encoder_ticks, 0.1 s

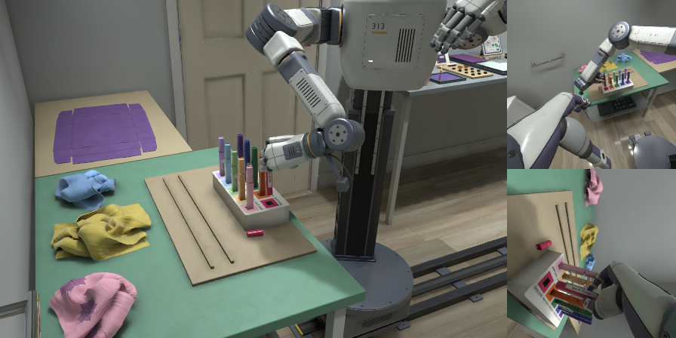R joints 99 22 -133 76 -95 113 -92, 510 -333 963, -73 -39 -56, 48 -88 -2, 3, tips 16 35 124, 16 61 126, 7 45 64, -10 42 57, -22 41 52. L joints -34 134 60 113 145 -55 5, 401 79 1254, -31 -16 -94, -60 80 6, 96, tips 15 12 123, 21 -106 124, 4 -106 125, -13 -107 122, -28 -104 102. Torso joints 727. Base. Camera 1503 -284 1456, -89 -8 -45, -9 100 0
3176,2300,534,2907,972,3330,997,3,16,35,124,16,61,126,7,45,64,-10,42,57,-22,41,52,1659,3567,2730,3330,3701,1421,2104,96,15,12,123,21,-106,124,4,-106,125,-13,-107,122,-28,-104,102,727,0,0,2048

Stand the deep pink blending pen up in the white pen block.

3133,2261,519,2846,969,3343,969,0,17,42,122,16,55,123,7,45,64,-10,43,57,-21,41,52,1659,3567,2730,3331,3701,1422,2105,96,15,12,123,21,-106,124,4,-106,125,-13,-107,122,-28,-104,102,727,0,0,2048
